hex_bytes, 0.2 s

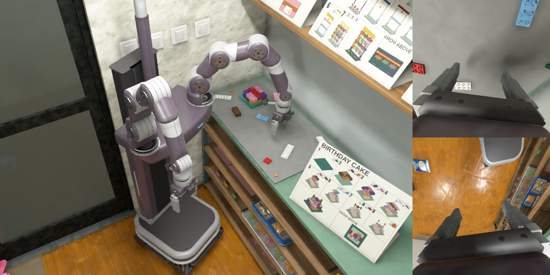R -105 1266 928, 0 100 0, 61 0 79, 94. L 344 1339 1420, 0 100 1, 62 -1 78, 94. Base. Camera 2231, -1 70 71, 100 2 0

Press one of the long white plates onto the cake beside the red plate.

8008008008008008000005FC69082B7F781271F000800800800
